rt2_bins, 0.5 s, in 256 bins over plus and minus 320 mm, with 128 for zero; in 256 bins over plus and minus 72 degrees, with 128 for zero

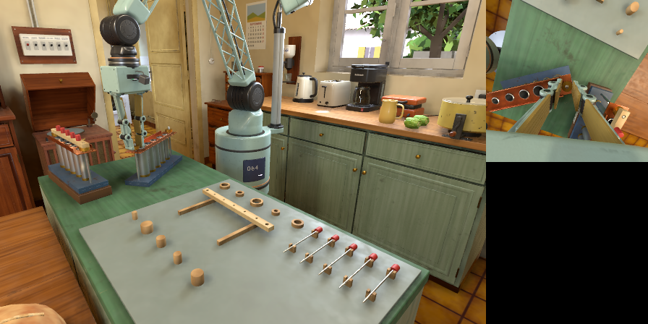R 319 -557 160, 0 0 -100, 52 -85 0, 28. Base. Camera 1318 -637 426, -85 41 -34, 44 90 0

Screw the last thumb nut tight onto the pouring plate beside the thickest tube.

0 128 128 128 128 128 50 227 128 128 128
